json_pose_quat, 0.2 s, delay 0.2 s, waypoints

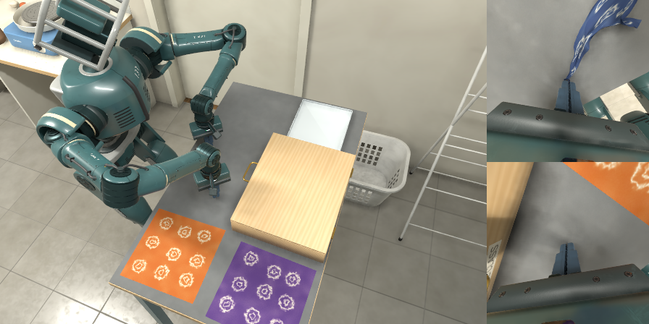R 428 -85 25, 1 -2 -100, -72 -70 1, 2. L 311 109 23, -1 1 -100, -74 -67 0, 2. Base. Camera 827 -661 1091, -27 55 -79, 92 38 -5
{"right": {"position": [0.428, -0.085, 0.025], "rotation": [0.006, 0.921, -0.389, 0.008], "gripper": 0.002}, "left": {"position": [0.311, 0.109, 0.023], "rotation": [0.004, -0.915, 0.403, 0.005], "gripper": 0.002}, "base": [0.000, 0.000, 0.000]}

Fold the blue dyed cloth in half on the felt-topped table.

{"right": {"position": [0.440, -0.081, 0.026], "rotation": [0.008, 0.937, -0.348, 0.012], "gripper": 0.003}, "left": {"position": [0.296, 0.102, 0.024], "rotation": [0.003, -0.930, 0.368, 0.005]}}
